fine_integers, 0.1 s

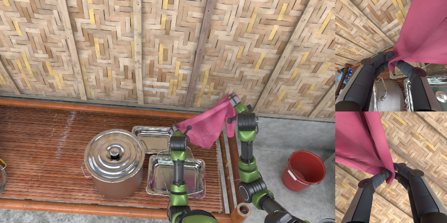R 761 20 688, 94 26 -21, -2 67 74, 0, tips 0 -4 145, 12 4 146, -12 4 148. L 742 281 404, 84 29 -46, -8 -77 -63, 0, tips 0 8 145, 12 -2 147, -12 -4 147. Camera -176 384 1783, 60 -3 -80, 4 -100 7
76069,2041,68774,5410,17801,8013,0,0,-356,14510,1151,418,14628,-1152,430,14754,74171,28103,40374,-22309,5224,-11833,0,0,756,14525,1152,-211,14734,-1151,-350,14691

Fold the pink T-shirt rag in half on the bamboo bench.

76407,621,66660,6399,17693,8747,30,0,2579,12581,1151,-1755,13361,-1152,-2113,13290,75088,30230,41788,-21660,7367,-11422,38,0,-2178,12708,1152,2205,13279,-1151,2084,13332
